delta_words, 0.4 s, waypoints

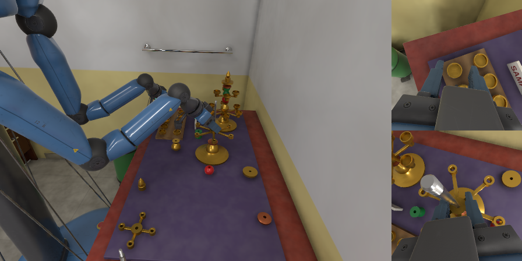R 84 444 729, 60 74 31, 46 0 -89, 32. L -144 508 1072, 36 75 56, 84 0 -54, 48. Base. Camera 596, 1 54 84, 100 -2 0

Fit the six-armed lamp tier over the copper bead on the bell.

R down 41 near 1 tipaway 0 close 32 L right 0 B500500500
